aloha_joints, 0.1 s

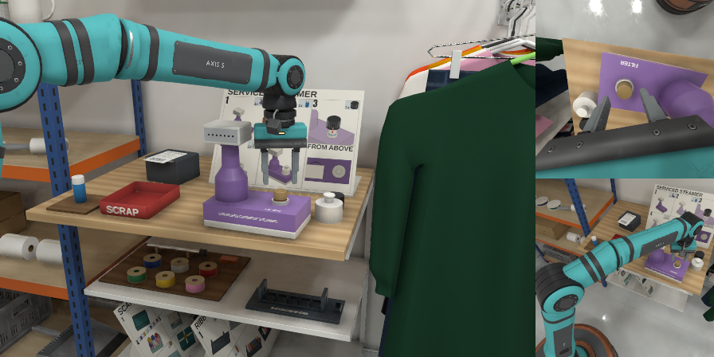R joints 5 15 85 0 79 -50, 808 -65 119, 0 0 -100, -71 71 0, 52. Camera 30 -729 443, 71 64 -30, 67 -75 -1
[0.087, 0.265, 1.489, 0.000, 1.387, -0.873, 0.47]

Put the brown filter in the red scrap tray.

[0.088, 0.268, 1.508, 0.000, 1.366, -0.874, 0.47]
